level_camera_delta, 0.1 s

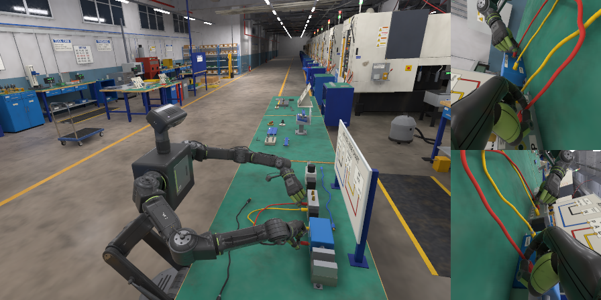R 256 706 798, 55 83 2, 23 -17 96, 0, tips 20 36 106, 19 52 109, 6 45 63, -10 43 56, -22 42 51. L 326 707 1054, 49 83 -28, 24 17 95, 0, tips 18 -37 106, 19 -53 108, 7 -45 63, -10 -43 55, -22 -42 51. Base. Camera 743, -2 36 93, 100 5 0

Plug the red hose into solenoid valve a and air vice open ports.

R509498495500500500500t501521487i505479483m500500500r500500500l500500500 L502501500500500500500t503478485i505521483m500500500r500501500l500500500 B500500500
